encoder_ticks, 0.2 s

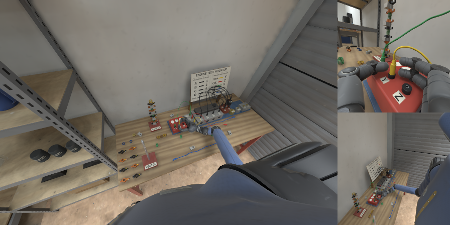R joints 3 24 10 65 -67 27 80, 721 -342 88, 64 77 -2, 77 -64 7, 23, tips 0 -23 158, 15 22 160, -15 22 160. Torso joints 926. Base. Camera 128 -33 1011, 62 -21 -75, -33 -94 0
2077,2317,2160,2790,1285,2355,2953,23,0,-23,158,15,22,160,-15,22,160,926,0,0,2048

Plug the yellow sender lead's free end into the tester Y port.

2071,2322,2164,2795,1282,2359,2954,23,0,-24,158,15,22,160,-15,23,160,926,0,0,2048
